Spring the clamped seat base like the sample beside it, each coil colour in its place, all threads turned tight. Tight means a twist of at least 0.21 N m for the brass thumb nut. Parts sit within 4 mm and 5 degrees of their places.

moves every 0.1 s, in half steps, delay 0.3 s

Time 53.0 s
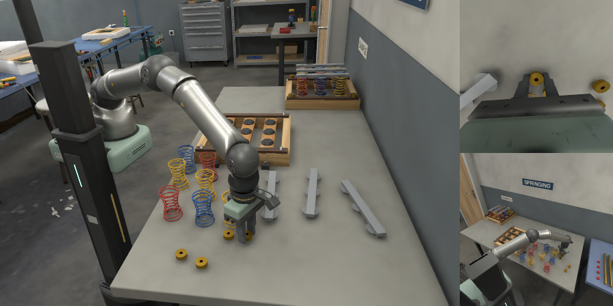C529 R501658419500600500437500423029e448563482

R503418510500494500500
R510404532500480500500
R516404557500464500500
R522422584500446502500
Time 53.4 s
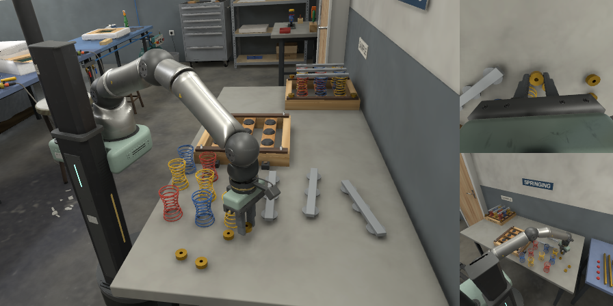C529 R502646420500600500438500421029e446556484

R530448603500432502500
R533474612502426500500
R532490614502422500500
R532498614500420500500
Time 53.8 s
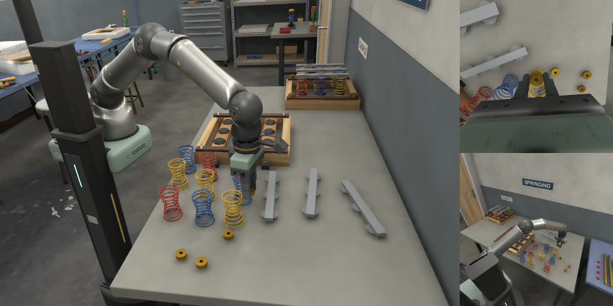C529 R506629437500600499473499404029e444540495

R532500616500420500500
R530498615500420500500
R532498614502420500500e498482526
R532498614502420500500e501488522
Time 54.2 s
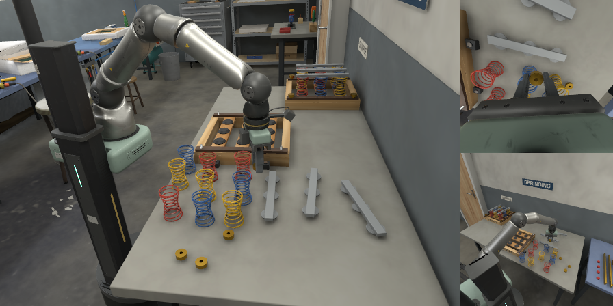C529 R513628462500600500532500405029e443532504

R532500614500420500500
R532500616500420500500
R532500614500420500500
R531500611502422500500
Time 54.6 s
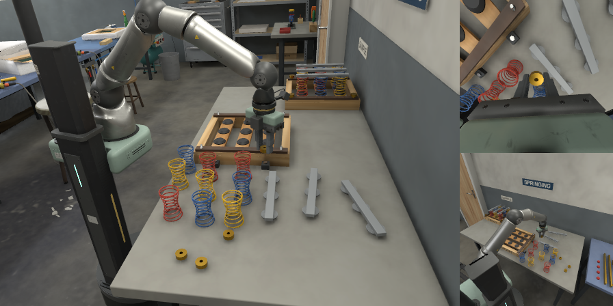C529 R520628487500600500581500441029e443528511

R530500613502422498500
R532500616500420498500
R532498614500420500500
R532498616500420500500
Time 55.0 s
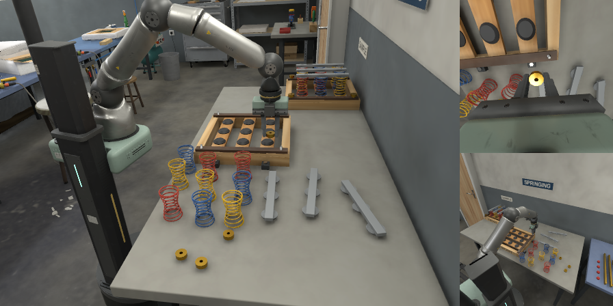C529 R527628512500600500600500498029e447529517

R532500614500420500500
R532500614500420498500e535530525
R532502614502422500500
R530500613502422500500
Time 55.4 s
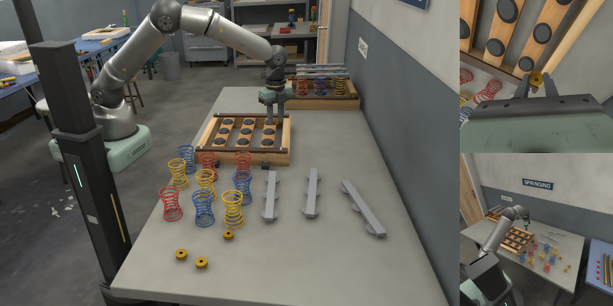C529 R535627537500600500582500557029e453532524

R532500616500420498500
R532510614500420498500
R531522607500422500500
R525536594500430500500
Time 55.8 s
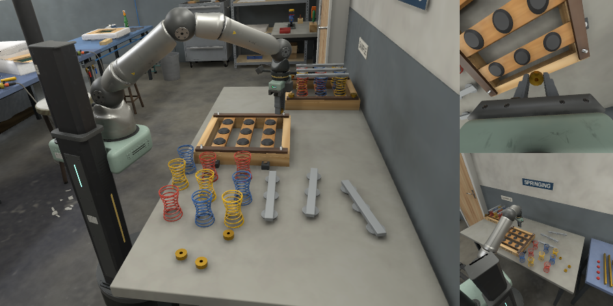C529 R542627563500600500535500594029e461541532

R519542577502442498500
R515534553502460498500
R510522532500476500500
R504508515500488500500
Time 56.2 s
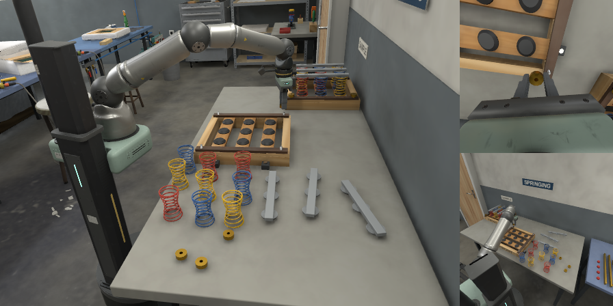C529 R547635584500600500483500598029e470553543

hold
R500498498
hold
hold
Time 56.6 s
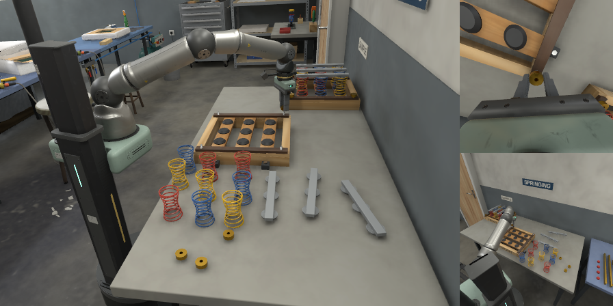C529 R549637588500600500471499596029e471557546

R500504500500498500500
R500508500500496498500
R500510500500494498500
R500508500498494500500
R500510500498496500500
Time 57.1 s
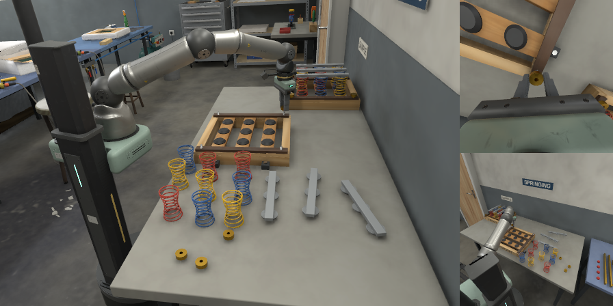C529 R549638588500600501470499595029e471557546

R500512500
R500512500
R500508500
R500504498500500500500
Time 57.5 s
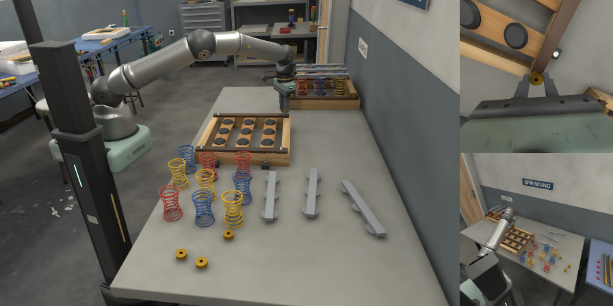C529 R548640588501600500467500594029e472558546

hold
hold
R500502498500546500500
R500502498500594500500
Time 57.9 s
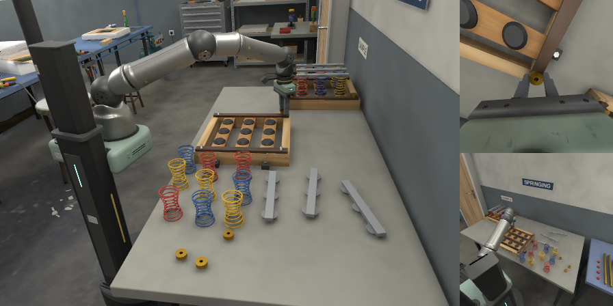C529 R548641588501600500467500594028e472559546

R500502500500612500500
R500502500502614500500e498492514
R500502500502612500500
R500502500500612500500
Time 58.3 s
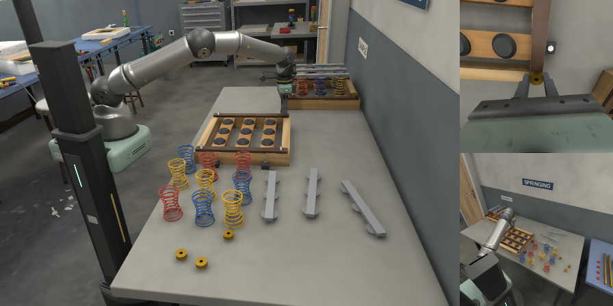C529 R549641588501600500532500595028e471557549

R500502500500612500500
R500502500500612500500
R500502500500612500500
R502502500500612500500
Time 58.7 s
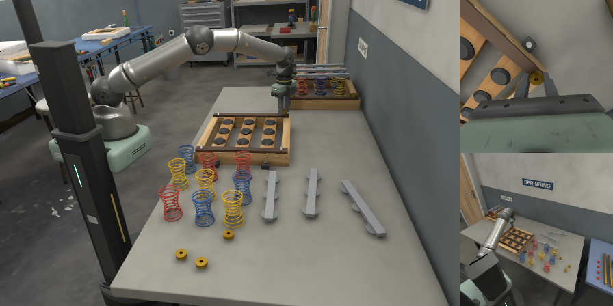C529 R548641588501600500588499548028e470554553

R502502502502612500500
R502502500502612500500
R502502500500612500500e495498518
R502502500500612500500
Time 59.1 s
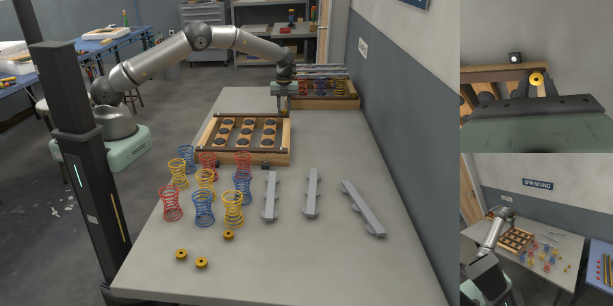C529 R548642588500600500594500465028e468553558

R502502500500612500500
R502502498500612500504
R502502500500612500500
R502502500500612500500
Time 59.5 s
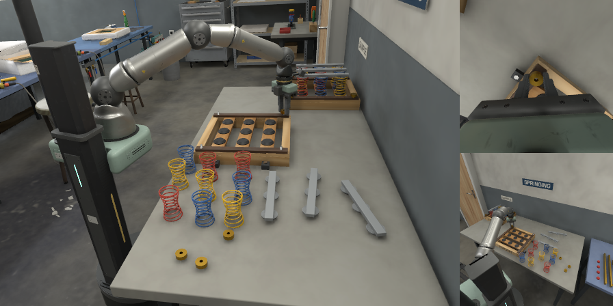C529 R548642588501600500536500407027e467552562

R502502500500612500500
R502502498500612500500
R502502500500612500500
R502502500500612500500
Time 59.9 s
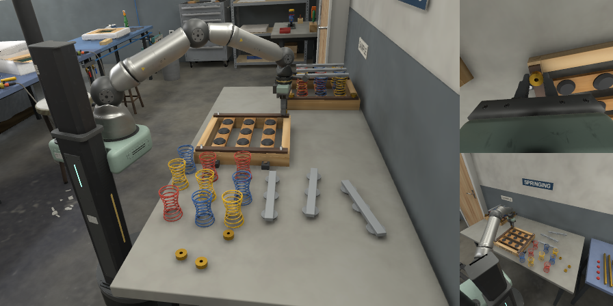C529 R548642588500600500454500411027e466552568

R502502500500612498500
R502502500500612498500
R502502500500612500500e496504514
R502502500500612500500
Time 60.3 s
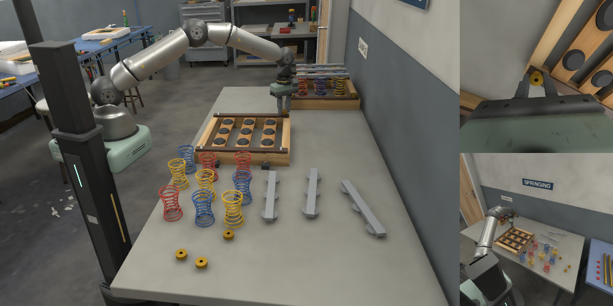C529 R548642588500600500403500477027e464552573

R502502500502612498500
R502502500500612498500
R502502500500612500500
R502502500500604500500
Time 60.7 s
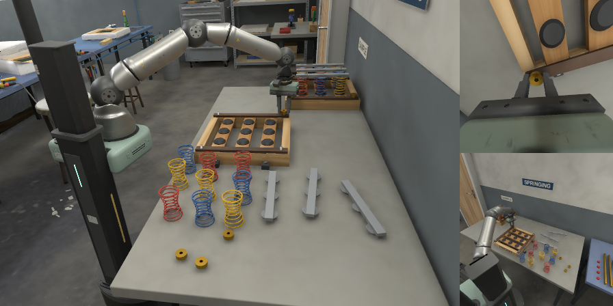C529 R548642588500600500418500558027e463553577

R502502500500564500500
R502502500500514500512
R502502498500454500500
R500502500500406500500
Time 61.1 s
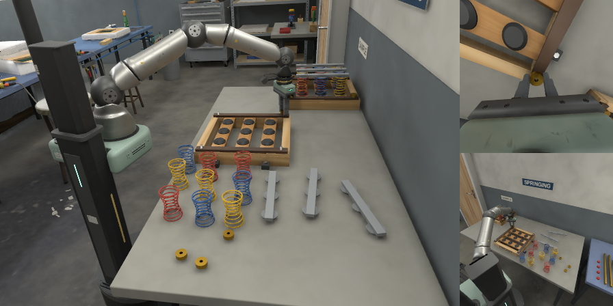C529 R548642588500600500475500597027e462555581

R500500500500384500500
R500500502500380500500
R500500500500382500500
R500498500500382498500
